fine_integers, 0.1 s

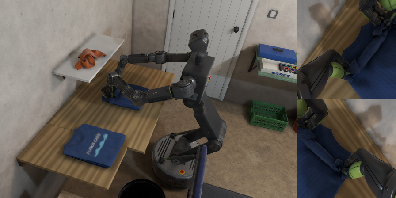R 649 -4 59, -28 -11 -95, 90 32 -31, 1, tips 15 36 124, 21 51 126, 3 51 127, -12 47 122, -27 49 109. L 624 183 52, -30 6 -95, -94 16 31, 0, tips 16 -35 126, 22 -50 126, 3 -50 127, -13 -47 122, -27 -49 109. Base. Camera -156 1484 1327, 25 -72 -65, -92 -39 7
64895,-357,5872,-16920,-24133,3874,65,1518,3573,12432,2124,5129,12595,298,5147,12650,-1249,4723,12175,-2710,4868,10905,62385,18319,5157,18793,-22402,-3576,0,1556,-3500,12568,2173,-5029,12568,288,-4950,12675,-1279,-4696,12214,-2711,-4860,10903,0,0,0

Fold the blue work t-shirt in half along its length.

64689,-535,5284,-17163,-24477,3170,0,2177,8118,9744,1799,2275,11076,540,3605,11779,-1244,4702,12165,-2702,4864,10905,62450,18254,4779,19126,-22777,-2971,0,2163,-8499,9650,1726,-2251,11072,579,-3386,11766,-1275,-4678,12205,-2704,-4857,10903,-3,-4,-1
